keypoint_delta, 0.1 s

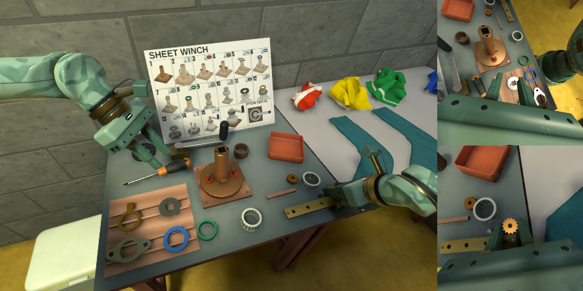R 320 497 317, -21 82 54, 93 0 36, 31. L -129 342 300, 56 82 -15, -27 0 -96, 32. Base. Head 6 46. Camera 1295, 0 72 70, 100 0 0

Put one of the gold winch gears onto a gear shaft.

R500493500508499504492499498 E501500
